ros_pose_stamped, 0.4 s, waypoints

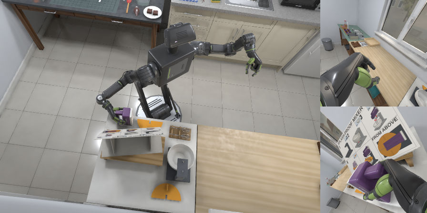R 96 -432 911, 60 78 -19, 79 -61 0, 88, tips 15 -5 124, 21 98 126, 4 98 125, -13 99 122, -28 99 105. L 423 341 1266, 41 -66 -63, -86 -51 -2, 14, tips 15 -26 124, 15 -67 125, 6 -43 74, -10 -40 66, -21 -39 60. Base. Camera 698 -662 2295, -34 32 -89, 57 82 8
right_pose: {position: {x: 0.0956, y: -0.4320, z: 0.9115}, orientation: {x: -0.692, y: -0.341, z: -0.570, w: 0.283}}
right_gripper: {position: 0.0875}
right_thumb: {thumb_x: 0.0152, thumb_y: -0.0046, thumb_z: 0.1245}
right_index: {index_x: 0.0210, index_y: 0.0979, index_z: 0.1257}
right_middle: {middle_x: 0.0042, middle_y: 0.0979, middle_z: 0.1250}
right_ring: {ring_x: -0.0127, ring_y: 0.0985, ring_z: 0.1216}
right_little: {little_x: -0.0279, little_y: 0.0991, little_z: 0.1052}
left_pose: {position: {x: 0.4231, y: 0.3411, z: 1.2663}, orientation: {x: 0.784, y: -0.448, z: 0.378, w: 0.206}}
left_gripper: {position: 0.0140}
left_thumb: {thumb_x: 0.0151, thumb_y: -0.0264, thumb_z: 0.1242}
left_index: {index_x: 0.0153, index_y: -0.0672, index_z: 0.1251}
left_middle: {middle_x: 0.0062, middle_y: -0.0435, middle_z: 0.0744}
left_ring: {ring_x: -0.0098, ring_y: -0.0403, ring_z: 0.0662}
left_little: {little_x: -0.0209, little_y: -0.0393, little_z: 0.0595}
base: {forward: 0.0000, left: 0.0000, turn_left: 0.000}

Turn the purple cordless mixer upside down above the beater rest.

right_pose: {position: {x: 0.0955, y: -0.4320, z: 0.9114}, orientation: {x: -0.692, y: -0.341, z: -0.570, w: 0.283}}
right_gripper: {position: 0.0765}
right_thumb: {thumb_x: 0.0153, thumb_y: 0.0018, thumb_z: 0.1245}
right_index: {index_x: 0.0209, index_y: 0.0927, index_z: 0.1257}
right_middle: {middle_x: 0.0042, middle_y: 0.0903, middle_z: 0.1255}
right_ring: {ring_x: -0.0126, ring_y: 0.0912, ring_z: 0.1216}
right_little: {little_x: -0.0279, little_y: 0.0932, little_z: 0.1080}
left_pose: {position: {x: 0.4232, y: 0.3411, z: 1.2669}, orientation: {x: 0.784, y: -0.448, z: 0.377, w: 0.206}}
left_gripper: {position: 0.0135}
left_thumb: {thumb_x: 0.0153, thumb_y: -0.0268, thumb_z: 0.1243}
left_index: {index_x: 0.0151, index_y: -0.0675, index_z: 0.1250}
left_middle: {middle_x: 0.0059, middle_y: -0.0437, middle_z: 0.0744}
left_ring: {ring_x: -0.0098, ring_y: -0.0404, ring_z: 0.0667}
left_little: {little_x: -0.0210, little_y: -0.0389, little_z: 0.0599}
base: {forward: 0.0000, left: -0.0001, turn_left: 0.000}
